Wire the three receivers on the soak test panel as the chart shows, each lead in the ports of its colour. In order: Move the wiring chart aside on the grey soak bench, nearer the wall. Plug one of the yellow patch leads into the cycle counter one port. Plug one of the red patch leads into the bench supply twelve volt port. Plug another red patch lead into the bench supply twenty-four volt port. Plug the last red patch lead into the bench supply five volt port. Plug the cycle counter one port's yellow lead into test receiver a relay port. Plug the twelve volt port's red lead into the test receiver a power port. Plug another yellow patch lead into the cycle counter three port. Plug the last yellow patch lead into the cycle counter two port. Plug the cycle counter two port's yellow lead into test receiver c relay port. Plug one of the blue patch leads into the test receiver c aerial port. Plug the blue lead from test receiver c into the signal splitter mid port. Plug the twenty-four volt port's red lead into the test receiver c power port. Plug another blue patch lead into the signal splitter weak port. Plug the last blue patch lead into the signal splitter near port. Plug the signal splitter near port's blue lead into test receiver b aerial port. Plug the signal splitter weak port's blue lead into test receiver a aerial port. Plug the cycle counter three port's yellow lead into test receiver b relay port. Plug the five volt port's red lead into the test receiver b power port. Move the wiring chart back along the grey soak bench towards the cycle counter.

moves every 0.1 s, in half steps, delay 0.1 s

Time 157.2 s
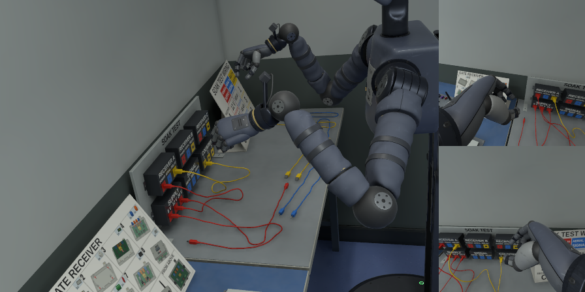C525 R498637691453575454416479551013t515527624i515567626m507543574r490540566l479540559e580675715 L481636554466575557594521528011t515471624i515435626m506456574r490460566l479461560e564658489

B512501539
R504498504 L502498504 B507500524
hold
R506500506 L502498506
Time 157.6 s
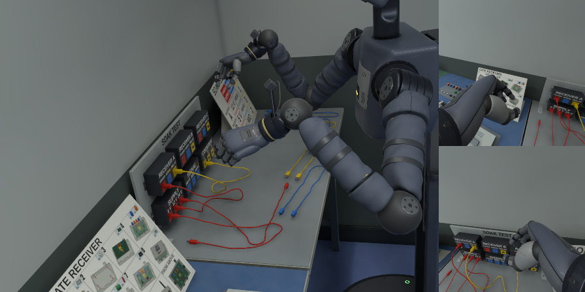C525 R483637675460575448411479540013t515527624i515567626m507543574r490540566l479540559e562675709 L483637537459575552589521540011t515471624i515435626m506456574r490460566l479461560e574658483

L502498504
hold
hold
hold
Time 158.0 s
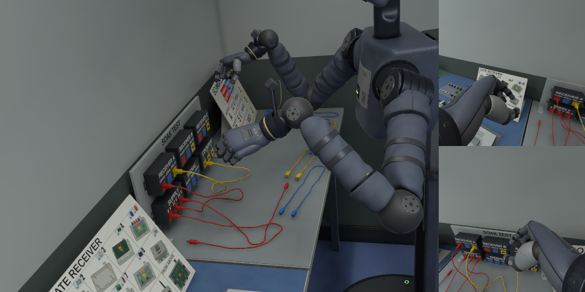C525 R483637676459575448411479540013t515527624i515567626m507543574r490540566l479540559e562675709 L483636538459575552589521540011t515471624i515435626m506456574r490460566l479461560e573658483

hold
R502498500
hold
hold
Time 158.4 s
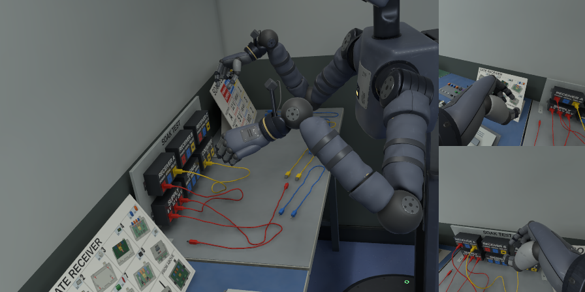C525 R483637676459575448411479540013t515527624i515567626m507543574r490540566l479540559e562675709 L483636538459575552589521540011t515471624i515435626m506456574r490460566l479461560e573658483

E497500
E479500
E449500
E419500
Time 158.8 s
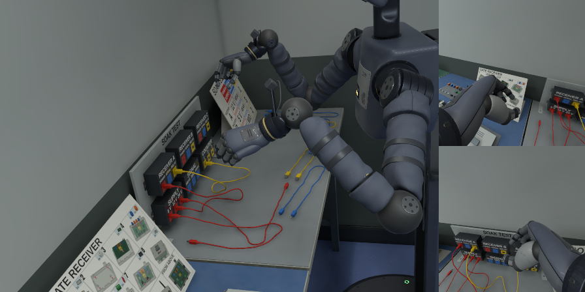C525 R483637676459575448411479540013t515527624i515567626m507543574r490540566l479540559e562675709 L483637538459575552589521540011t515471624i515435626m506456574r490460566l479461560e573658483

E401500
E404500
E427500
hold
